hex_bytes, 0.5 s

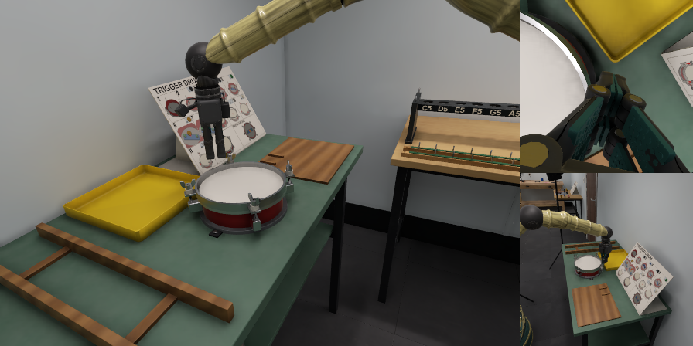R -137 314 783, 0 100 -1, -13 1 99, 0. Base. Camera 417, -3 44 90, 100 6 0

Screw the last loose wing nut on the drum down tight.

6679577AF7E97FE63CFFF800800800
